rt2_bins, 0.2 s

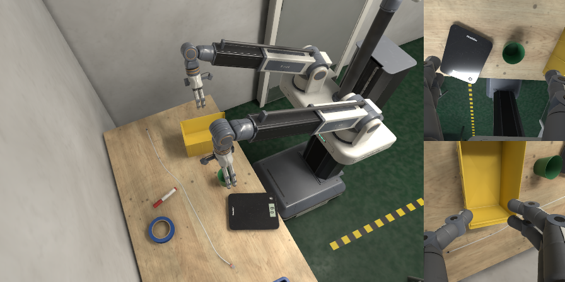R 636 -204 257, 5 36 -93, 8 93 36, 44, tips 0 -36 146, 12 24 147, -12 24 147. L 684 170 303, 0 0 -100, 0 -100 0, 126, tips 0 75 145, 12 -74 147, -12 -74 147. Camera 872 612 1261, -17 -51 -85, -92 40 -5

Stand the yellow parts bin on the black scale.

0 127 123 120 141 127 126 195 128 133 128 128 125 128 128 125 128 128 128 128 128 128 128 0 128 128 128 128 128 128 128 128 128
